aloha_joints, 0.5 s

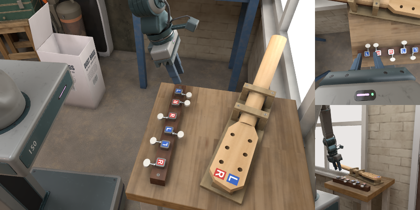R joints -20 25 8 121 -42 22 70, 514 180 110, 34 -4 -94, -10 -99 0, 34. Torso joints 572. Camera 541 -380 588, -11 67 -73, 99 12 -3
[-0.343, 0.443, 0.140, 2.114, -0.735, 0.377, 1.227, 0.31, 0.572]

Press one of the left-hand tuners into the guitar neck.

[-0.396, 0.484, 0.084, 2.118, -0.788, 0.329, 1.291, 0.31, 0.572]
